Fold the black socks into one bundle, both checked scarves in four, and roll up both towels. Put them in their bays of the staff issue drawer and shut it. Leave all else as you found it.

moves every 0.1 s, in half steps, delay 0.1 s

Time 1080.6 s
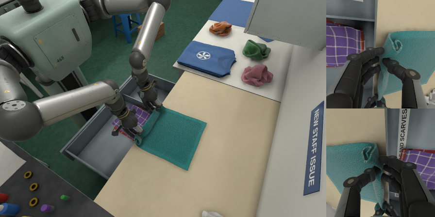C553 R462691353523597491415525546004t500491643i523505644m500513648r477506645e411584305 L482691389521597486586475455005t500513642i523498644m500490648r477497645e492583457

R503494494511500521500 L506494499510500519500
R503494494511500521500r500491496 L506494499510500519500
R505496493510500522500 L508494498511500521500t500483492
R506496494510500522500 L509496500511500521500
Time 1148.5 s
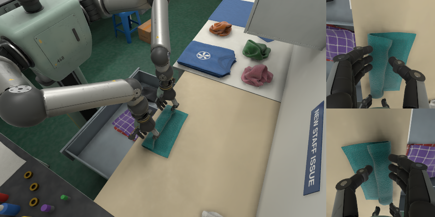C553 R477684348506600500412505547033t500473645i523525647m500525647r477525647e416578312 L499683387504600495588495453034t500527645i523475646m500475647r477475646e491578457

R478496510503500505500 L479496511503500505500
R479496511504500507500 L477496512503500505500e498494496
R479498511504500507500 L479496511503500505500
R482498509 L482496509502500504500
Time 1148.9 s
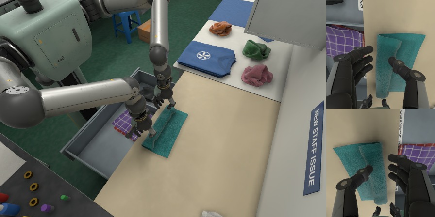C553 R473683350501600502412500547033t500474645i523524647m500525647r477524647e416578311 L495683389499600498588500453033t500526645i523476646m500475647r477476646e491577458

R489498506501500502500
hold
hold
hold
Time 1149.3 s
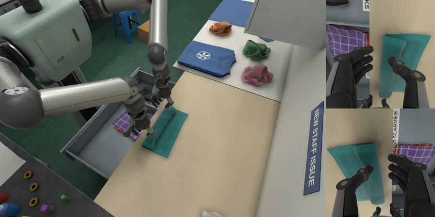C553 R471683351499600503412498547033t500474645i523524647m500525647r477524647e415578311 L493682390497600499588502453032t500526645i523476646m500475647r477476646e491577458

R500504500 L500504500
R502510499 L500510500
R502514499 L500512500
R504512498 L500512500
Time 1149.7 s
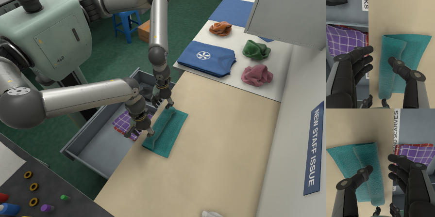C553 R471684351499600503412498547033t500474645i523524647m500525647r477524647e416579311 L493684390497600499588502453032t500526645i523476646m500475647r477476646e491578458

R503512496 L500512500
R501512497 L500514500
R501512497 L502514499
R504512498 L502512499500500500500
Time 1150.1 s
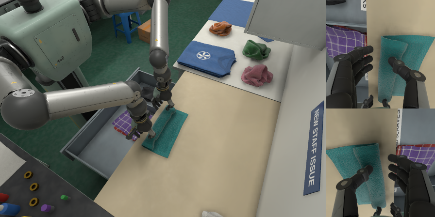C553 R472687350499600503412498547033t500474645i523524647m500525647r477524647e416581312 L493687390497600499588502453032t500526645i523476646m500475647r477476646e491580457

R502510499 L500508500
R500508500 L498506501
R497506499 L498506501
R498506501 L497508499
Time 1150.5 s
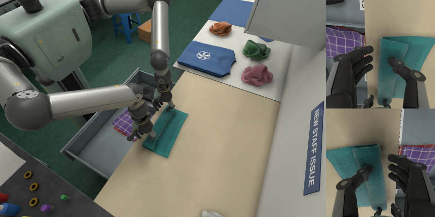C553 R473690350499600503412498547032t500474645i523524647m500525647r477524647e417583312 L494689390497600499588502453032t500526645i523476646m500475647r477476646e492581456

R498506501 L499508498
R498508501 L500506500
R500508500 L498506501
R500506500 L498506501
